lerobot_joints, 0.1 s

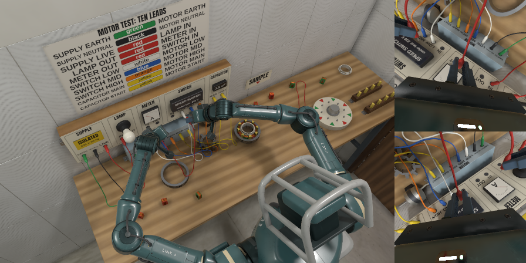R joints 102 14 -89 75 78 -59 75, 628 42 251, 57 37 -73, 0 89 45, 12. L joints 111 46 -103 87 98 -50 50, 630 191 250, 58 -37 -73, -1 89 -45, 12. Torso joints 366. Base. Camera -56 379 1288, 49 -27 -83, -48 -87 -1
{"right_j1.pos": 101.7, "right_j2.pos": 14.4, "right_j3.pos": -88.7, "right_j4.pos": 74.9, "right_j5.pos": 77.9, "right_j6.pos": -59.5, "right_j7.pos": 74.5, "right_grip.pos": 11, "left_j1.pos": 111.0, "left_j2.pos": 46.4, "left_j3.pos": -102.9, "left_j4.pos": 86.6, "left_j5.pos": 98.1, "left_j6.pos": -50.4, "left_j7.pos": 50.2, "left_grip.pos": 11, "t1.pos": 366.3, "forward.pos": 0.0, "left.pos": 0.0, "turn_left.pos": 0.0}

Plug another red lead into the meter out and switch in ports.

{"right_j1.pos": 96.4, "right_j2.pos": 9.8, "right_j3.pos": -89.1, "right_j4.pos": 65.6, "right_j5.pos": 76.9, "right_j6.pos": -52.6, "right_j7.pos": 71.2, "right_grip.pos": 0, "left_j1.pos": 105.0, "left_j2.pos": 41.4, "left_j3.pos": -103.2, "left_j4.pos": 80.0, "left_j5.pos": 99.0, "left_j6.pos": -44.0, "left_j7.pos": 48.5, "left_grip.pos": 0, "t1.pos": 366.9, "forward.pos": 0.1, "left.pos": 0.0, "turn_left.pos": 0.0}
